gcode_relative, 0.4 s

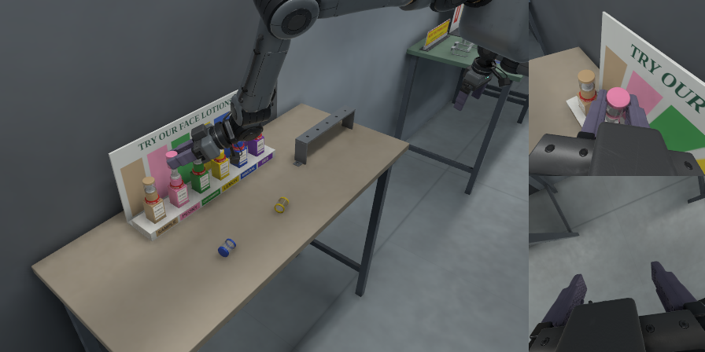R 299 -238 933, 19 -6 -98, 25 -96 11, 94. L 264 786 992, 27 86 -43, 95 -30 0, 29. Base. Camera -647 919 1611, 73 -31 -60, -39 -92 0

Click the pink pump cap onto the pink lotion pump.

T2 G91 G1 X-0.2 Y0.5 Z-1.7 A0.0 B0.0 C0.0 S19.2
